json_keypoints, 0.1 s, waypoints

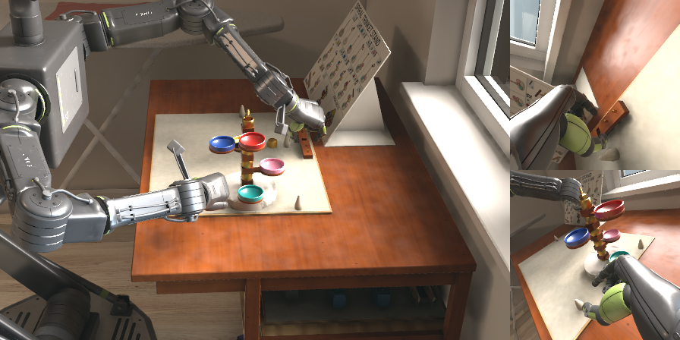R 395 -110 82, -46 67 -59, 82 57 0, 19, tips 15 23 124, 15 71 125, 7 43 74, -10 40 66, -21 39 60. L 633 235 41, -7 47 -88, -99 -15 0, 22, tips 15 -21 124, 15 -73 125, 6 -44 74, -10 -40 66, -21 -39 59. Base. Camera 608 -1557 982, -5 86 -50, 100 7 2
{"right": {"points": [450.1, -190.3, 152.0, 378.8, -121.3, 81.8, 410.5, -99.4, 81.8], "thumb": [15.4, 23.3, 124.3], "index": [15.1, 70.6, 125.4], "middle": [6.6, 43.2, 74.4], "ring": [-10.2, 40.0, 65.9], "little": [-21.2, 38.6, 59.8]}, "left": {"points": [640.9, 178.9, 146.6, 612.0, 232.0, 40.9, 653.3, 238.1, 40.9], "thumb": [15.0, -21.3, 124.1], "index": [15.2, -72.7, 125.1], "middle": [6.3, -43.6, 74.0], "ring": [-9.9, -40.4, 65.9], "little": [-21.4, -39.1, 59.5]}, "base": [0.0, 0.0, 0.000]}

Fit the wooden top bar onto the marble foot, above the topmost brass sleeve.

{"right": {"points": [450.2, -189.1, 153.2, 379.2, -121.3, 81.5, 410.8, -99.0, 81.7], "thumb": [15.4, 22.7, 124.3], "index": [15.1, 70.6, 125.2], "middle": [6.6, 43.3, 73.8], "ring": [-10.3, 40.0, 65.7], "little": [-20.9, 38.6, 59.8]}, "left": {"points": [641.0, 178.3, 131.5, 614.8, 231.8, 25.7, 650.4, 237.0, 25.7], "thumb": [15.0, -25.3, 124.1], "index": [15.2, -68.7, 125.1], "middle": [6.3, -42.8, 74.2], "ring": [-9.8, -40.4, 65.9], "little": [-21.1, -39.2, 58.6]}, "base": [-0.2, 0.4, 0.000]}
